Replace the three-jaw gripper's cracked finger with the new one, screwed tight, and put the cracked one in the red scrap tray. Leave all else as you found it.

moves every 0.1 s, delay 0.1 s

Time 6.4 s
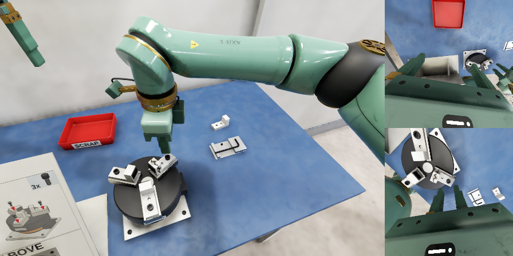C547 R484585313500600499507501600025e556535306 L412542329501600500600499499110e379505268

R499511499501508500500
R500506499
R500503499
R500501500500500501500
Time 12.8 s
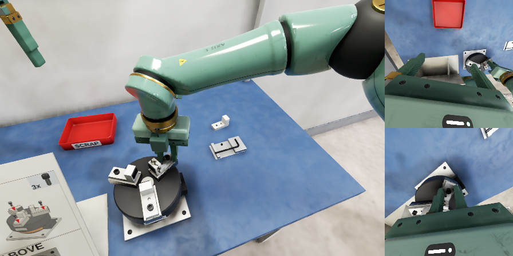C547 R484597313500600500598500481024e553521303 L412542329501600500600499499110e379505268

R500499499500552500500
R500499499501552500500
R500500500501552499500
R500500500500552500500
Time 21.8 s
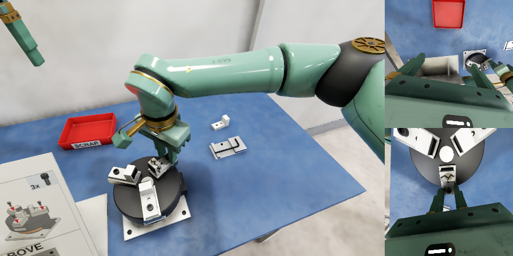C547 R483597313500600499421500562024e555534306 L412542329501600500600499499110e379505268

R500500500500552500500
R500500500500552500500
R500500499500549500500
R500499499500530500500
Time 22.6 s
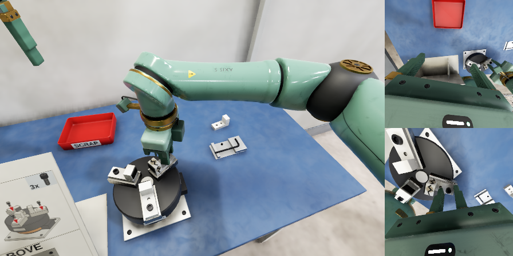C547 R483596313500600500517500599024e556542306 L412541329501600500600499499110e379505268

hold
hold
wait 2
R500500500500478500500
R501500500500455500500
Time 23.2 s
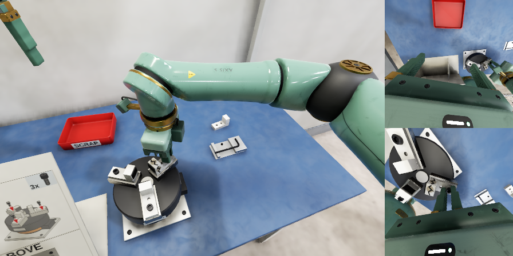C547 R483596313500600499517501599011e556542306 L412541329501600500600499499110e379505268

R501500500500448500500
R501500500500449500500
R501500500500448500500
R501500500500447500500
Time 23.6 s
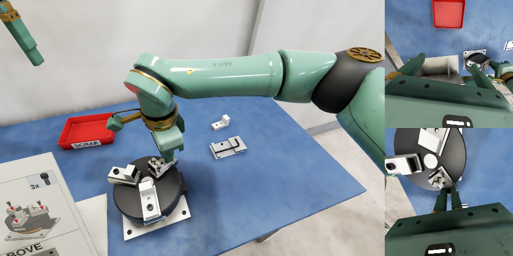C547 R483596313500600499447500585011e556536306 L412541329501600500600499499110e379505268

R501500500500448500500
R501500500500448500500
R501500499500448500500
R501500499500448500500
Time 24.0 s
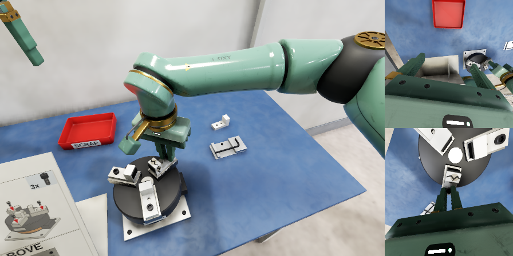C547 R483596313500600499402500520011e555531305 L412541329501600500600499499110e379505268

R501500499500448500500
R501500499500448500500
R501500499500448500500
R501500499500448500500
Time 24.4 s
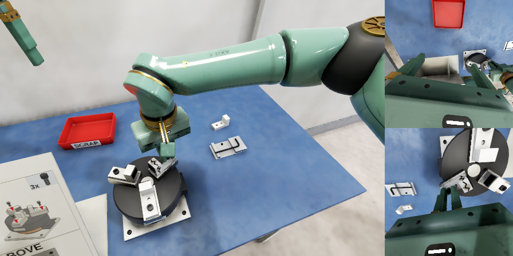C547 R483596313500600500418500443011e554527305 L412541329501600500600499499110e379505268

R501500499500448500500
R501500499500447500500
R501500499500448500500
R502500499499448500500
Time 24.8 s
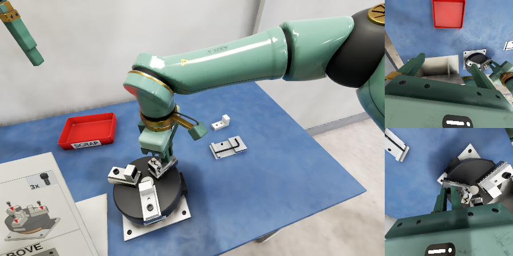C547 R483596313500600500484500401011e554524304 L412541329501600500600499499110e379505268

R502500499499448499500
R502500499500448499500
R502500500500448500500
R501500500500448500500
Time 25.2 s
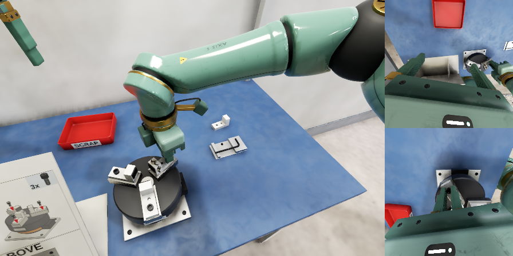C547 R483596313500600500560500420011e553521303 L412541329501600500600499499110e379505268

R501500500500448499500
R501500500500448499500
R501500500500448500500
R501500500500452500500
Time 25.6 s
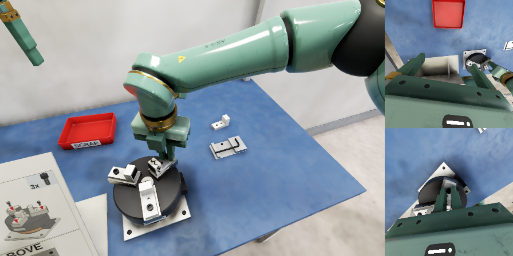C547 R483596313500600500599500489011e552519303 L412541329501600500600499499110e379505268

R501500500500470499500
hold
R501500500500499500500
R501500500500500500500
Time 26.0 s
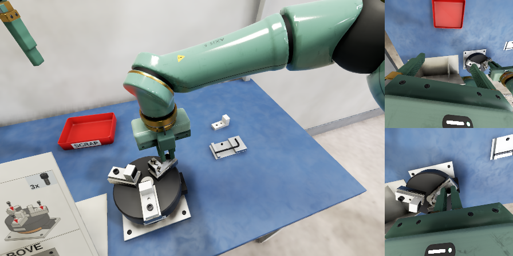C547 R483596313500600500594500534011e552518303 L412541329501600500600499499110e379505268

hold
R501500500500500500515
R501500500500500500513
hold
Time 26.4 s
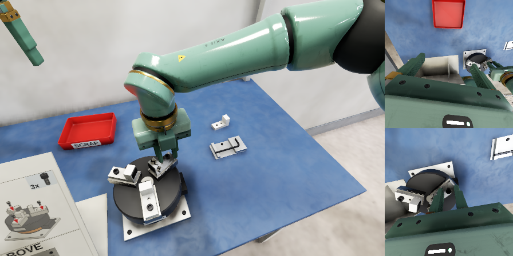C547 R483596313500600500594500535026e552518303 L412541329501600500600499499110e379505268

R500500499
R500500499500504500500
R500500499500523500500
R500499500500542500500
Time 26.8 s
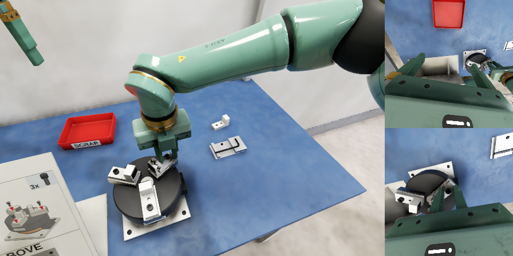C547 R484596313500600500596500528024e552518303 L412541329501600500600499499110e379505268

R500499500501550500500e502507502
R500500499501552500500
R500500499500552500500
R501499500500553500500
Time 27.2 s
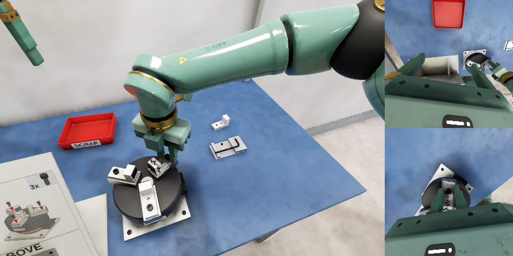C547 R483596313500600500589500453024e553521303 L412541329501600500600499499110e379505268

R500500500500552500500
R500500499500552500500
R500499499501552500500
R500499499501552500500
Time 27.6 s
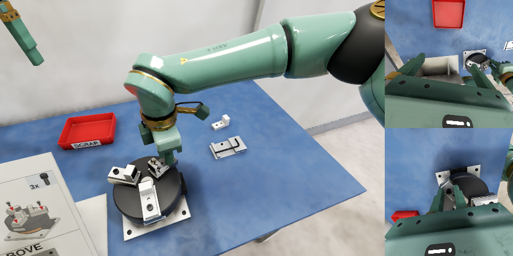C547 R484596313500600500527500404024e553523304 L412541329501600500600499499110e379505268

R500500499500552500500
R500500500500552500500
R500499500501552500500
R500499499501552500500
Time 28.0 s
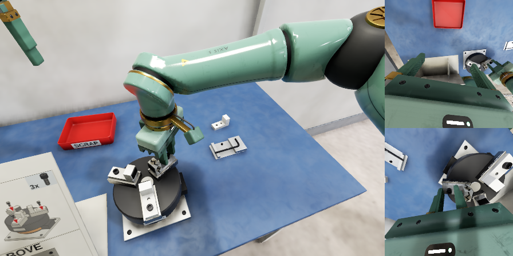C547 R483596313500600500450500414024e554525304 L412541329501600500600499499110e379505268

R500500499500552500500
R501500500500552500500
R501500500500552500500e503510501
R500500499500552500500
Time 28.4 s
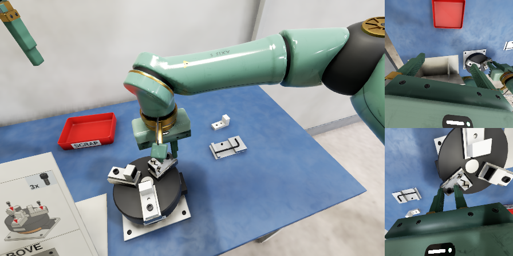C547 R484596313500600500403500476024e555528305 L412541329501600500600499499110e379505268

R500499500501553500500
R500500500501552500500
R500500499500552500500
R500499499500552500500
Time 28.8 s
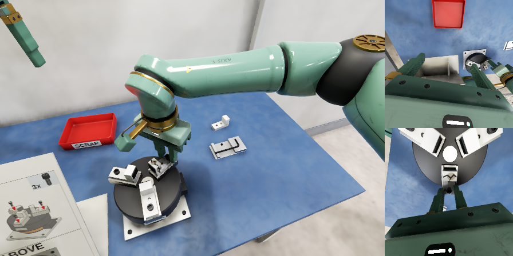C547 R484597313500600500416500554024e555533305 L412542329501600500600499499110e379505268

R500499499500552500500e500514501
R500500499500552500500
R500500500500552500500
R500499500500549500500
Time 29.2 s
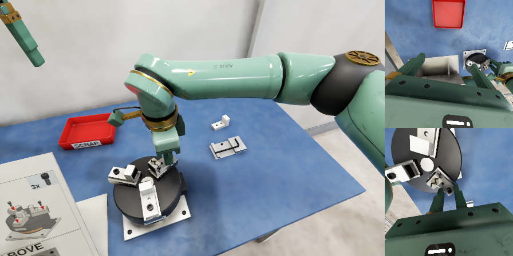C547 R484597313500600500481500598024e556538306 L412542329501600500600499499110e379505268

R500500499500530500500
hold
hold
R500499500500499500476
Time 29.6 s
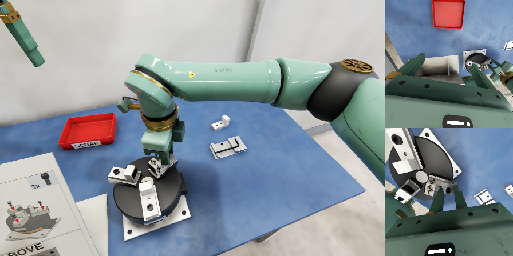C547 R484597313500600500517500598024e556541306 L412542329501600500600499499110e379505268

hold
R500499499500500500500
hold
hold
hold
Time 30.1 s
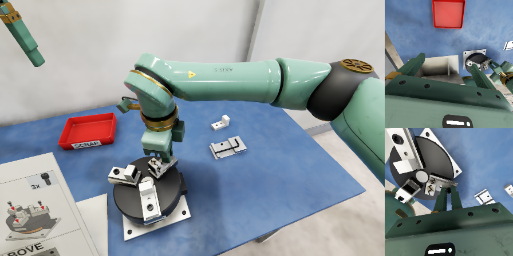C547 R484597313500600500517500599011e556541306 L412542329501600500600499499110e379505268

R500500500500478500500
R500500500500455500500
R500500500500448500500
R500500500500448500500
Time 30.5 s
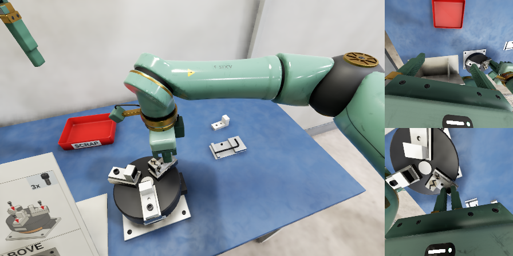C547 R483597313500600500473500596011e556539306 L412542329500600500600500499110e379505268

R500500500500448500500
R500500500500448500500
R501500499500448500500
R501500499500448500500
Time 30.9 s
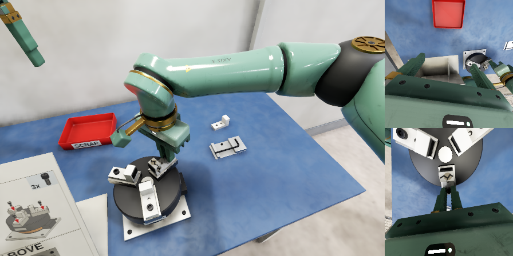C547 R483597313500600500412500548011e555534306 L412542329500600500600499499110e379505268

R501500499500448500500
R501500499500447500500
R501500499500448500500
R501500499500448500500
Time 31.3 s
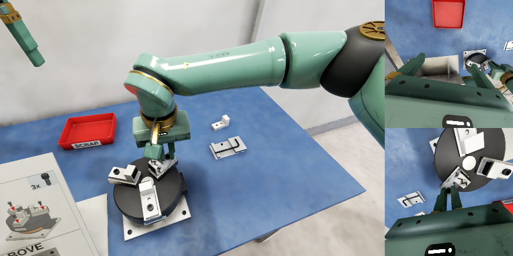C547 R483596313500600500405500469011e555529305 L412542329501600500600499499110e379505268

R501500499500448499500
R501500499500448499500
R502500499499448500500
R502500499499448500500
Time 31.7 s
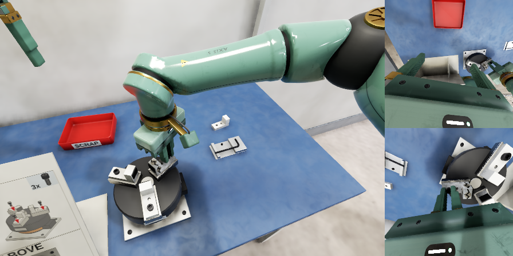C547 R483596313500600500456500410011e554525304 L412542329501600500600499499110e379505268

R502500499500448500500
R502500499500448500500
R502500500500448499500
R502500500500448499500
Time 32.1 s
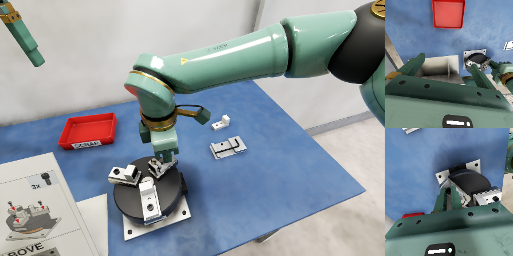C547 R483596313499600500534500406011e553522304 L412542329501600500600499499110e379505268

R502500500500448499500
R502500500500448499500
R502500500500448500500
R502500500500448500500
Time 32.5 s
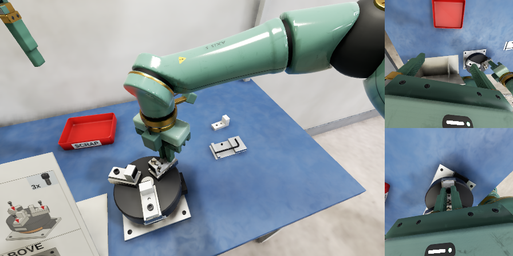C547 R483596313500600500592501460011e553520303 L412542329501600500600499499110e379505268

R502500500500448499500
R502500500500452499500
R501500500500471499500
R501500500500490499500
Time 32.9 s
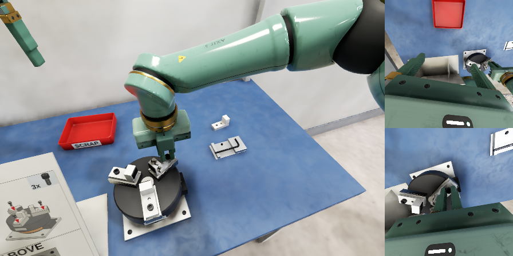C547 R483596313499600500595500531011e552518303 L412542329501600500600499499110e379505268

hold
hold
R501500500500501500514
R501500500500501500513
hold
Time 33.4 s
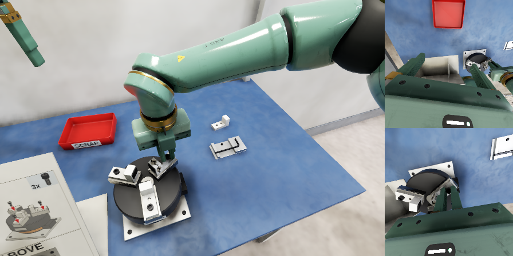C547 R483596313500600500594500535020e552518303 L412542329501600500600499499110e379505268

hold
R500500499500503500500
R500500499500522500500
R500499500500542500500e502507502
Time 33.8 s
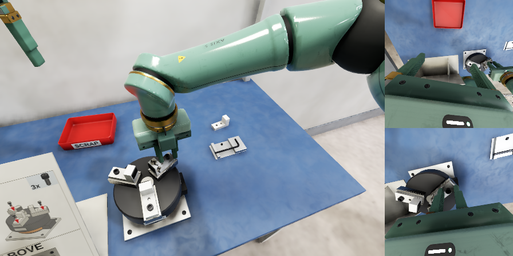C547 R484596313500600500595500533024e552518303 L412542329501600500600499499110e379505268

R500499500500551500500
R501500500501552500500
R500500500501552500500
R500500499500552500500
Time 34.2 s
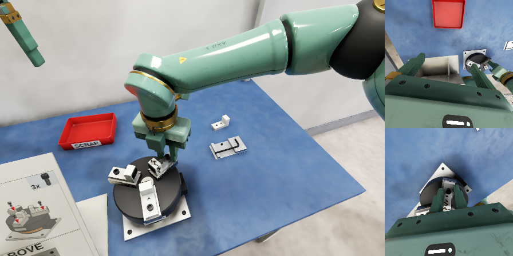C547 R484596313500600500593500462024e553521303 L412542329501600500600499499110e379505268

R500500499500553500500
R500499500500552500500
R500499500500552500500
R500500499501552500500
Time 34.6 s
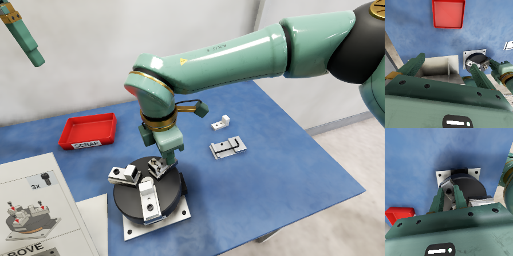C547 R483596313500600500537500407024e553523304 L412542329501600500600499499110e379505268

R500500499501552500500
R501499499500552500500
R500499500500553500500
R500500500500552500500
